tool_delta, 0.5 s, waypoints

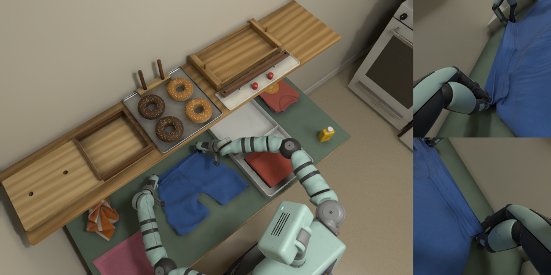R -46 1452 648, -19 98 8, -90 -21 39, 0, tips 12 44 100, 20 47 106, 4 32 99. L -247 1453 486, 3 97 25, -11 26 -96, 0, tips 9 -37 104, 18 -37 104, 3 -44 107. Base. Camera 1473, -1 89 45, 100 1 0

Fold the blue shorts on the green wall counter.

R492506481500500500507t501481504i498505499m499517506 L499501501500499500500t509464477i495523486m501517490 B500500500
